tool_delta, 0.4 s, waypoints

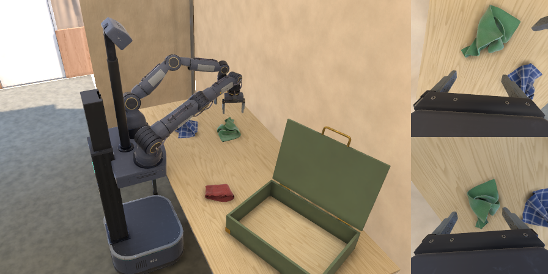R 169 1205 1927, 0 100 0, -100 0 -7, 106. L 108 1204 2071, 0 100 0, -75 0 -66, 106. Base. Camera 1387, 0 59 81, 100 0 0

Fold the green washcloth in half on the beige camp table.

R504504505500500496460 L504506505505507515460 B500500500
